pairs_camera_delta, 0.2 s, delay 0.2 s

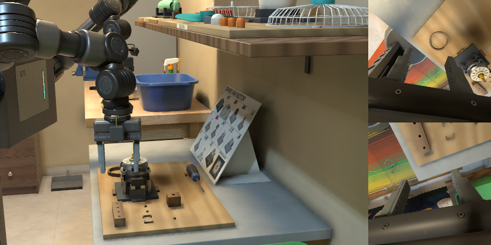R -159 110 1226, 1 97 22, 100 -3 6, 70. L -219 -105 1708, 2 97 22, 66 16 -73, 55. Base. Camera 558, -1 -97 -22

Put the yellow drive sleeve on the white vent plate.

done
